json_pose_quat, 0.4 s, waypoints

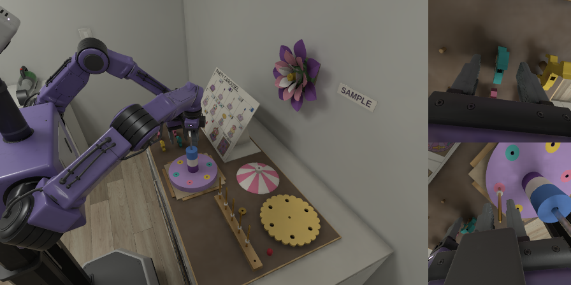R 558 45 139, 0 0 -100, -55 -83 0, 23. L 536 196 51, 0 0 -100, -100 8 0, 57. Camera 280 -686 755, 35 70 -63, 89 -45 -1
{"right": {"position": [0.558, 0.045, 0.139], "rotation": [0.000, 0.958, -0.288, -0.001], "gripper": 0.023}, "left": {"position": [0.536, 0.196, 0.051], "rotation": [0.001, -0.680, 0.733, 0.000], "gripper": 0.057}}

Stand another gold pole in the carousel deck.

{"right": {"position": [0.558, 0.045, 0.147], "gripper": 0.024}}
